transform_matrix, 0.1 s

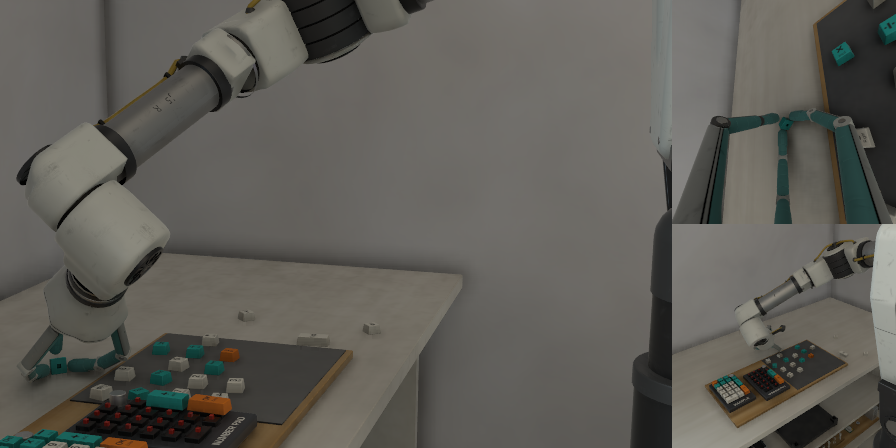R 668 -161 15, 51 -59 -62, -40 48 -78, 21, tips 0 -15 198, 16 7 199, -17 7 199. Base. Camera 138 891 399, 20 -96 -20, -98 -20 1
matrix: -0.760 -0.405 0.509 0.668 -0.650 0.476 -0.592 -0.161 -0.002 -0.781 -0.625 0.015; gripper: 0.021; thumb: 0.000 -0.015 0.198; index: 0.016 0.007 0.199; middle: -0.017 0.007 0.199
base: 0.000 0.000 0.000

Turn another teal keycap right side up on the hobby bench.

matrix: -0.760 -0.405 0.508 0.665 -0.650 0.476 -0.592 -0.157 -0.002 -0.781 -0.625 0.025; gripper: 0.023; index: 0.017 0.008 0.199; middle: -0.017 0.008 0.199
